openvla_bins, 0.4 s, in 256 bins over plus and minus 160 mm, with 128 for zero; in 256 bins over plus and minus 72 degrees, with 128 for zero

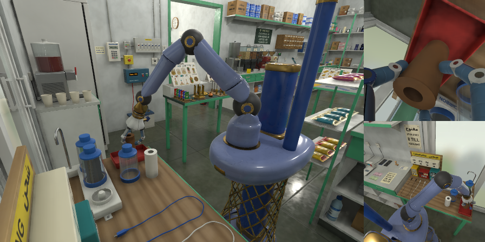R -271 102 954, -37 84 40, 45 53 -72, 52, tips 0 -35 146, 28 16 146, -30 18 146. Base. Camera 559, 1 -93 -37

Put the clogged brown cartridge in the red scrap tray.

128 136 131 128 128 128 67 128 128 128 129 128 129 128 128 128 128 128 128
